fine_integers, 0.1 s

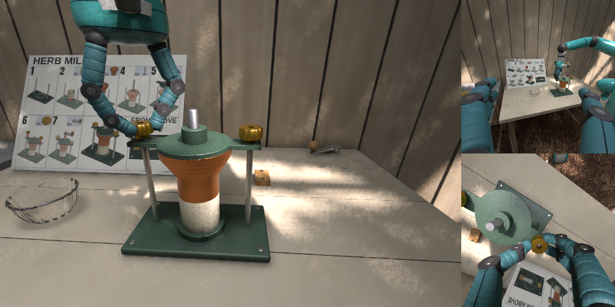R 466 -51 172, -2 1 -100, -7 100 1, 17, tips 0 -18 145, 12 15 146, -12 17 146. L 247 440 376, 68 -72 -10, -73 -69 -1, 126, tips 0 75 145, 12 -74 147, -12 -74 147. Base. Head -26 23. Camera 190 -41 234, 83 -41 -39, -44 -90 0
46593,-5095,17225,1138,-31214,-196,1692,0,-1774,14451,1152,1527,14586,-1151,1729,14629,24691,43962,37608,18435,-8002,16633,12610,0,7515,14544,1151,-7410,14652,-1152,-7410,14652,0,0,0,-4572,3983

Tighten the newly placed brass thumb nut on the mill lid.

46596,-5095,17231,-6573,-30533,-142,245,0,454,13405,1151,-87,13912,-1152,-261,13859,24737,43962,37570,18441,-7997,16623,12610,0,7516,14543,1151,-7410,14652,-1152,-7410,14652,11,0,0,-4549,3981
